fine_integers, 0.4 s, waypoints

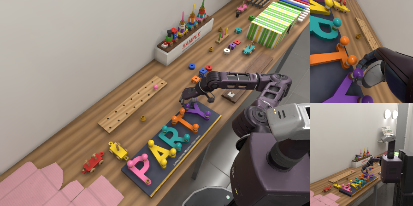R 241 -431 79, 0 0 -100, 100 -6 0, 18, tips 12 22 105, 20 52 105, 5 53 105, -9 36 47, -18 35 43. Base. Camera 370 271 994, 3 -61 -79, -100 -4 -1
24056,-43103,7898,22874,21456,-19,1816,1218,2168,10469,1979,5214,10530,490,5273,10541,-858,3587,4692,-1822,3471,4258,0,0,0

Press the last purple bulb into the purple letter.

24078,-43100,7359,22876,21449,-15,340,1278,3796,10051,1835,4343,10253,454,4463,10181,-886,3529,4749,-1770,3429,4285,-8,-9,-2
